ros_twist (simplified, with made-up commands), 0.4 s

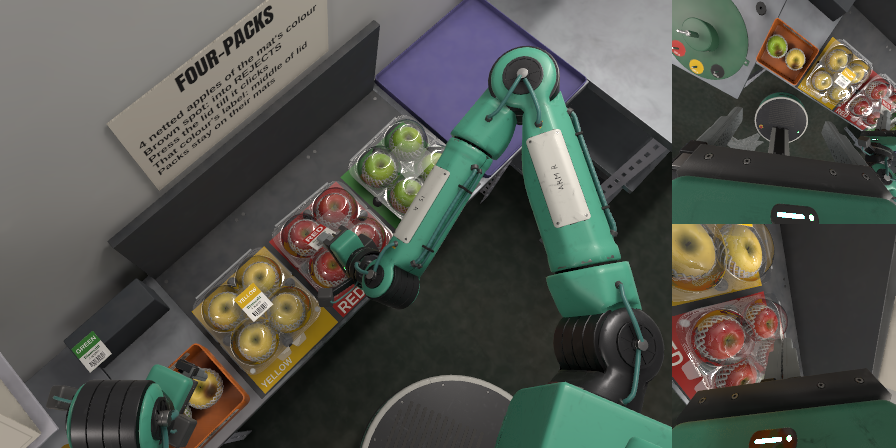R 532 -296 159, 70 -30 -65, 60 -25 76, 0. L 575 73 406, 0 0 -100, 0 -100 0, 110. Base. Camera 380 -12 1193, 13 -29 -95, -92 -40 0

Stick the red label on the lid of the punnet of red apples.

right_twist: {linear: {x: -0.053, y: -0.063, z: -0.025}, angular: {x: 0.01, y: 0.05, z: 0.01}}
right_gripper: {position: 0.000}
left_twist: {linear: {x: 0.000, y: -0.001, z: 0.000}, angular: {x: 0.00, y: 0.00, z: 0.00}}
left_gripper: {position: 0.110}
cmd_vel: {linear: {x: 0.000, y: 0.000}, angular: {z: 0.000}}
